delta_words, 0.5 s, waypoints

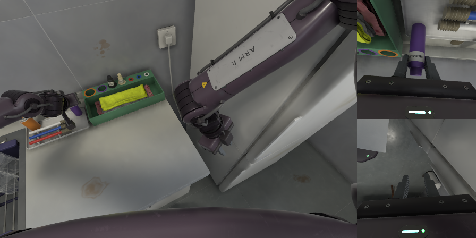R 159 529 243, 47 88 -6, 57 -26 78, 32. L -467 568 471, -31 71 64, -90 -1 -43, 34. Base. Camera 657, 0 83 56, 100 0 0

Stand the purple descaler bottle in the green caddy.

R near 1 tipaway 0 L up 23 cw 1 close 8 B500500500
